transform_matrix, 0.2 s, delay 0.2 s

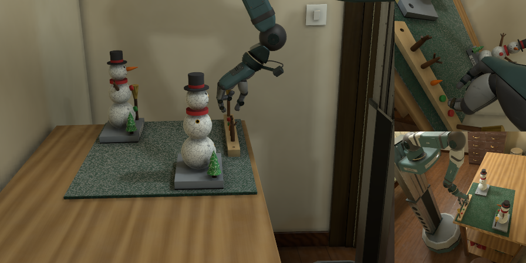R 396 -29 87, 6 -25 -97, 97 24 0, 14, tips 15 27 124, 15 67 125, 6 44 74. Base. Camera 467 1360 517, 2 -94 -34, -100 -1 -3
matrix: -0.236 0.970 0.059 0.396 0.937 0.243 -0.251 -0.029 -0.258 -0.004 -0.966 0.087; gripper: 0.014; thumb: 0.015 0.027 0.124; index: 0.015 0.067 0.125; middle: 0.006 0.044 0.074
base: 0.000 0.000 0.000

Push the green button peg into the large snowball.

matrix: -0.232 0.971 0.062 0.396 0.938 0.240 -0.251 -0.030 -0.259 0.000 -0.966 0.080; gripper: 0.015; thumb: 0.015 0.026 0.124; index: 0.015 0.068 0.125
